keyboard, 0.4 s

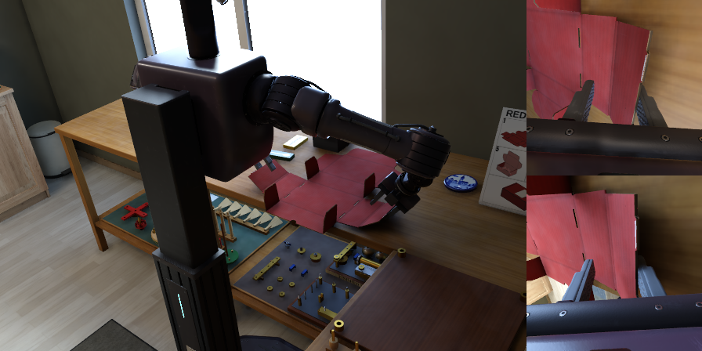R 251 893 1292, -46 79 40, 59 61 -52, 48. L -91 893 1598, 46 79 -40, -60 61 52, 48. Base. Camera 1723, -6 49 87, 99 12 0

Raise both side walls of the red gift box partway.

R> a24 r13 w21 x1 L> d24 r14 s21 x1
